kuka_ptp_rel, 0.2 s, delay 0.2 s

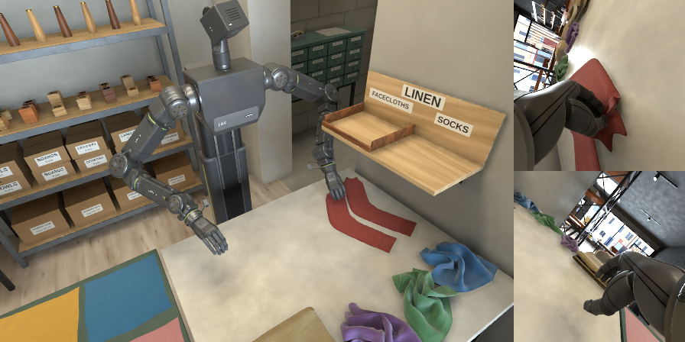R joints -17 50 -13 117 6 -20 39, 461 -258 121, 48 16 -86, 84 22 50, 42, tips 12 12 105, 18 66 105, 4 67 105, -10 67 102, -23 69 92. L joints -5 64 -42 114 1 -39 37, 382 305 13, 15 28 -95, -88 47 0, 3, tips 13 -35 102, 17 -49 104, 3 -51 104, -10 -49 102, -23 -51 92. Torso joints 782. Base. Camera 1139 -428 907, -73 35 -58, 48 87 -8

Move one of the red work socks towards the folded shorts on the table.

R: GRIP(41.9)
L: PTP_REL {A1 -0.07, A2 -0.03, A3 0.03, A4 0.06, A5 -0.06, A6 -0.06, A7 0.02}
L: GRIP(0.0)
L: SET_thumb({thumb_x 0.8, thumb_y -3.4, thumb_z -0.6})
L: SET_index({index_x -0.1, index_y 2.4, index_z -0.7})
L: SET_middle({middle_x 0.0, middle_y 2.4, middle_z -0.2})
L: SET_ring({ring_x 0.0, ring_y 2.4, ring_z 0.0})
L: SET_little({little_x -0.1, little_y 1.7, little_z 0.0})
